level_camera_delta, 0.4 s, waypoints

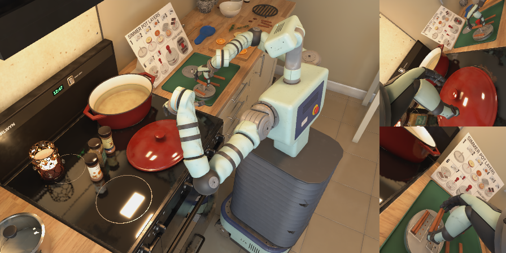R 68 996 1287, 0 100 1, -75 -1 66, 57, tips 12 4 104, 20 74 105, 5 74 105. L -60 890 912, 0 100 0, 54 0 -84, 62, tips 13 -2 104, 20 -77 106, 5 -76 105. Base. Camera 1996, 0 71 70, 100 -1 0

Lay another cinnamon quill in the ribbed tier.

R500506500500500500485t501512500i499493500m500494500 L500500500t501501501i500500500m500500500 B500500500
